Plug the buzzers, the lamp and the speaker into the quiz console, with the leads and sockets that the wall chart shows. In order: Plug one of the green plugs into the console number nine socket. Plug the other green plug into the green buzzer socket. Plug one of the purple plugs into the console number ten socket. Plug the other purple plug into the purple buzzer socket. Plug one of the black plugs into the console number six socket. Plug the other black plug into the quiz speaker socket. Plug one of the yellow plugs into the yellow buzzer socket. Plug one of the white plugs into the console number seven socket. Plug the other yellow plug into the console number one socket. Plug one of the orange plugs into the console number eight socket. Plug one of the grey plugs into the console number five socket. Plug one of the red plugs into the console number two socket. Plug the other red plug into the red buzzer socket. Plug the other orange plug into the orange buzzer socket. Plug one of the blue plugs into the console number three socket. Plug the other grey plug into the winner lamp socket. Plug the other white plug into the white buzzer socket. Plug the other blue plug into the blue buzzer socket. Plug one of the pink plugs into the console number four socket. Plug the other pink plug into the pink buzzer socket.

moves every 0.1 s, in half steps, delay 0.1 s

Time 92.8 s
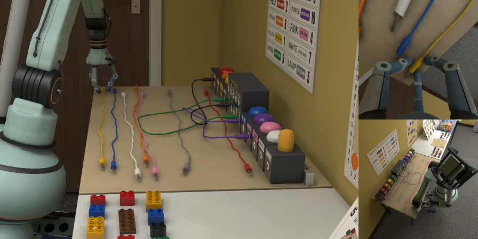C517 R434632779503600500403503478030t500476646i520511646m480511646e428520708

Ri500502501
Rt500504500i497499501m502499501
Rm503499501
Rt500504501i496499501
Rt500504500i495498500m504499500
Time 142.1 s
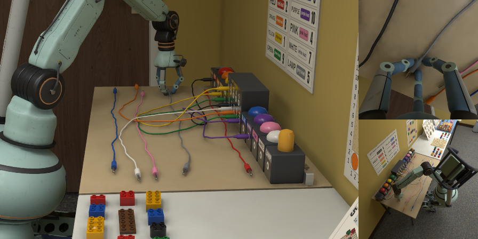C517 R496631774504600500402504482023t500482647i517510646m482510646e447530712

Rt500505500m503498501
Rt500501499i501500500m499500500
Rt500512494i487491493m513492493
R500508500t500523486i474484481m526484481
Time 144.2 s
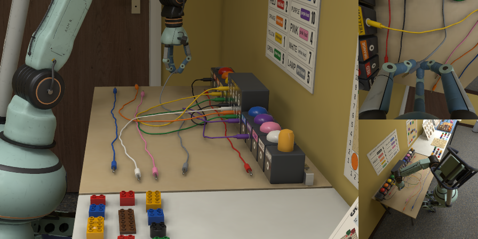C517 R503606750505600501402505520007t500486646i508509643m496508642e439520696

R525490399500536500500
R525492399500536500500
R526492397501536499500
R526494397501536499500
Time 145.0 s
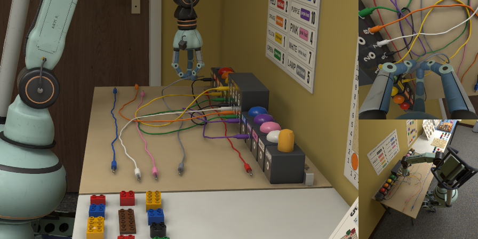C517 R515603706506600501427504568007t500486646i508509643m495508642e431515684

R528496399501536499500
R531500399501536499500
R540512403500536500500
R549524412500536500500
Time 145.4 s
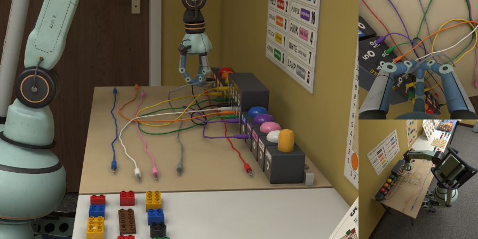C517 R521602684507600502448502585007t500486646i507509643m496508642e433515683

R550532433501532499500
R545534451500524497500
R535530467499514499500
R522520482t500524485i478482481m518484483
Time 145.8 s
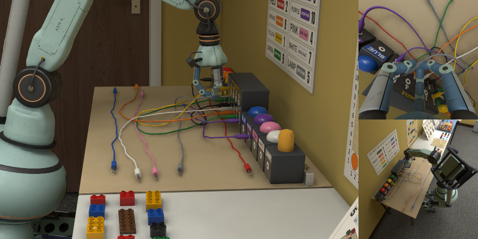C517 R530608671507600501466501594007t500486646i507509643m496508642e444519680

R510510493t500521488i482484485m515486487
hold
R500500500
hold
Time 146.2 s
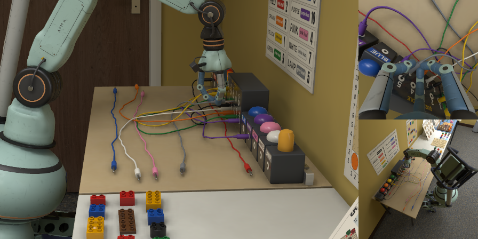C517 R533611669508600501468502595007t500486646i508509644m495508642e447521679

hold
R508502503498494507500
R517504503498488513500
R521506502
R516502502500498503500
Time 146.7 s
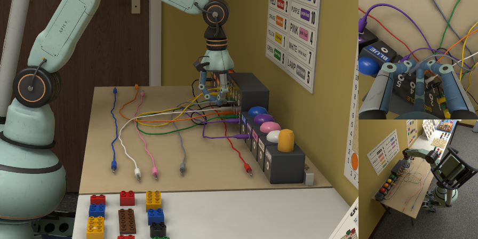C517 R535611669503600500464501593007t500486646i508509644m495508642e451523679

R510500502
hold
R500500500
hold
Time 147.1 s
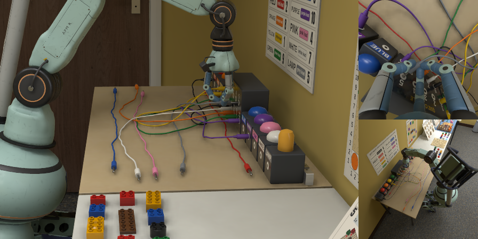C517 R537612669502600500463501593007t500486646i508509644m495508642e454525679

hold
R506500500
R513500502
R518500502
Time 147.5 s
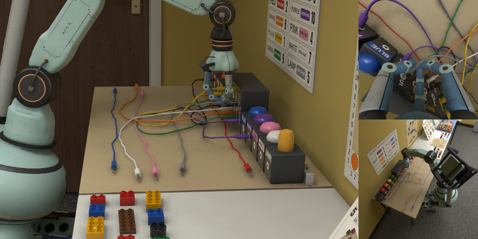C517 R537611669502600500463501593007t500486646i508509644m495508642e454525679

R520500500
R520500500502500493500t500524485i478481481m517484484
R518500502502500484500t500527483i475480478m520483481
R517498503502500476500t500529480i472478473m522481477
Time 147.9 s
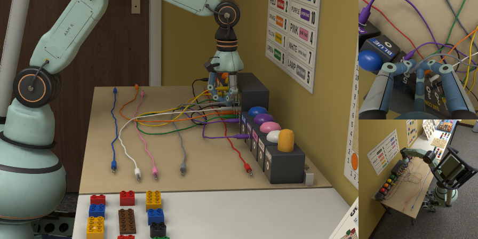C517 R541612669502600500463500593008t500486646i508509644m496508642e456526678

R518498502502500470500
R521498502502498473500
R521498502502500476500i472478474m521480478
R513500502500500483500
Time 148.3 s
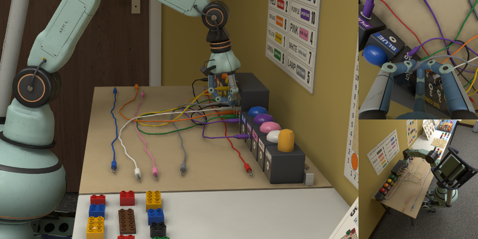C517 R543612670520598502463506593008t500487646i508509643m497509642e450522679

R501498501500500492500
R500498500
R500498500
Ri472479474m522481477
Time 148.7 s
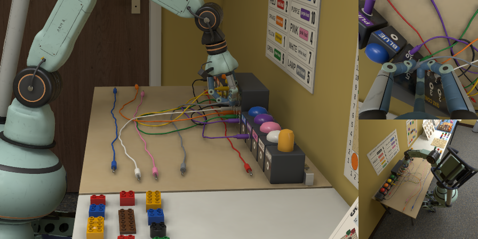C517 R543612670527596503464508593007t500486646i508509643m497508642e447520679

hold
Rt500529481i472480474m523482477
R500498500500500497500t500526484i475482479m520484481
R499498501502500496500t500513493i489490492m507492494
R497498500500500494500t500498499i504499501m492501502
R496500501500500492500t500493501i510502503m487504504
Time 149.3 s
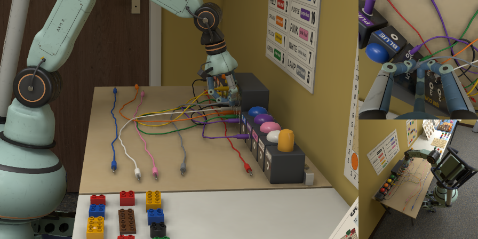C517 R543612670528596503464508593007t500486646i508509643m497509642e446520679

R494500503502500490500t500493501i511502503m488504504
R491500503502500490500t500494501i512502503m490502503
R492492500500500492500t500498501i506500502
R490476498i502499501
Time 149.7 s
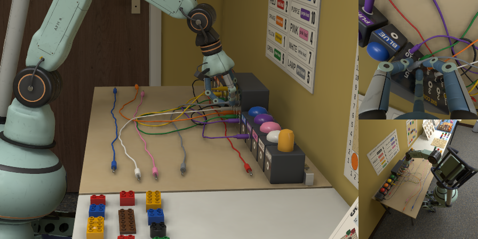C517 R542612670534594503465510593025t500479647i517511646m485511646e442518680

R487460490501502501500t500501499
R482446478503508503500t500501499
R485448467506516503500i499499499
R491460456510528504500
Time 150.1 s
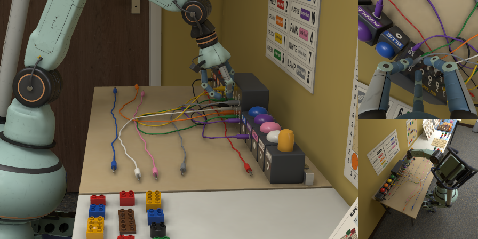C517 R539604668535593503467509594027t500479646i519510647m482511646e437516680

R497476448513534505500
R500486442513534505500
R500494442510534504500
R504498441510536504500i500501500
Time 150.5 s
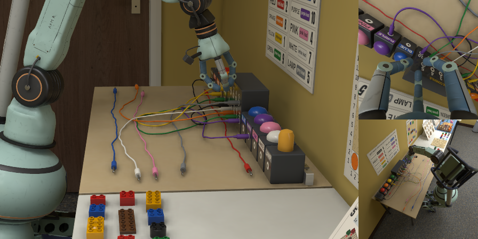C517 R538597657533594504489500599026t500479646i518510646m482511646e437516679

R506500442513536505500
R504500441513536505500
R503500442510534504500
R504500441510536504500
